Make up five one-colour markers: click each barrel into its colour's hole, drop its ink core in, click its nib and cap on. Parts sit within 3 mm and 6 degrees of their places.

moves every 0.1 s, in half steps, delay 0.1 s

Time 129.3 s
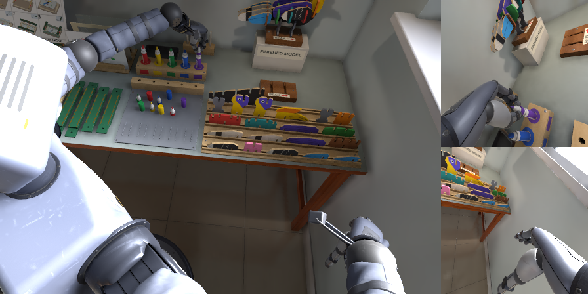C555 R580662298500600500569500572096t515488623i521606624m504606625r487607622l472604602e531569222 L489683490501600509431507428006t515463625i523442625m506443626r489457556l478459551e407643423

L499522498
L496532498t502479492i498511496m500510495
L496540498t502476490i498512495m500511495
L494546499t503474489i498513495m499512495
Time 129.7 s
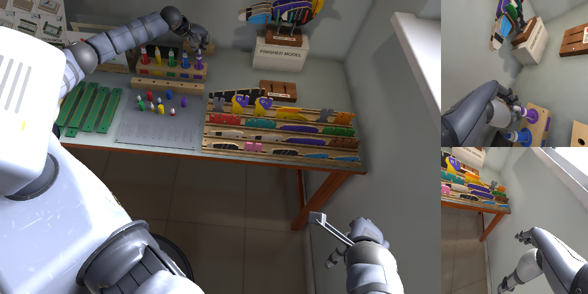C555 R580661298500600500569500572096t515488623i521606624m504606625r487607622l472604602e531569222 L490684490502600510431508428005t515463625i523442625m506443625r489457556l478459551e407644423

L494546499t503473488i498512495m499512495
hold
hold
hold
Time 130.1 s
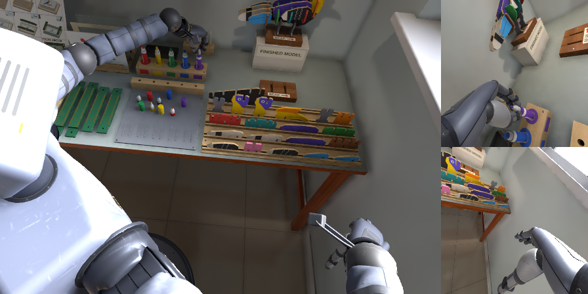C555 R580661297500600500569500572096t515488623i521606624m504606625r487607622l472604602e531569222 L490684490503599511431510429005t515463624i524443625m506443624r489457556l478459551e406644423

L497520502t501486495i499506498m499506498
L498498504t499500500i500501500m500501500
L501494504t500502500i500499500m500499500
L500488503t500503500i500498500m500497500
